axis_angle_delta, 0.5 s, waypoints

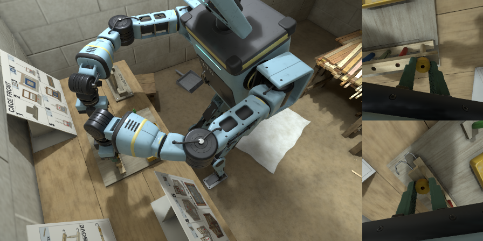R 606 -97 132, 0 0 -100, -92 40 0, 23. L 606 95 133, 1 -1 -100, 39 92 0, 23. Base. Camera 582 553 886, -29 -51 -81, -88 48 1

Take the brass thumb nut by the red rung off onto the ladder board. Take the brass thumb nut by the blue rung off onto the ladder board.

right position: 0.0 0.0 0.1; rotation: 0.00 0.00 1.00 34.3; gripper: 0.0
left position: 0.1 0.2 0.0; rotation: -0.01 0.02 1.00 34.3; gripper: 0.0
base: 0.0 0.0 0.0
